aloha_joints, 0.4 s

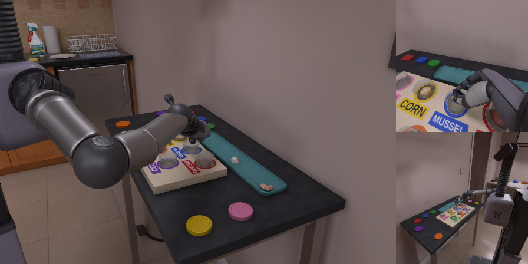R joints 141 102 30 126 72 35 -110, 456 -221 939, 18 69 -69, 94 -34 -9, 4, tips 13 26 104, 13 50 106, 6 37 58, -8 35 51. Torso joints 758. Base. Camera -124 -900 1336, 61 69 -40, 74 -67 -2
[2.453, 1.776, 0.527, 2.198, 1.263, 0.614, -1.924, 0.05, 0.013, 0.026, 0.104, 0.013, 0.050, 0.106, 0.006, 0.037, 0.058, -0.008, 0.035, 0.051, 0.758, 0.000, 0.000, 0.000]

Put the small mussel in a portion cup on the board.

[2.441, 1.765, 0.488, 2.185, 1.233, 0.566, -1.914, 0.00, 0.013, 0.030, 0.103, 0.014, 0.046, 0.104, 0.006, 0.037, 0.058, -0.008, 0.035, 0.051, 0.758, 0.000, 0.000, 0.000]
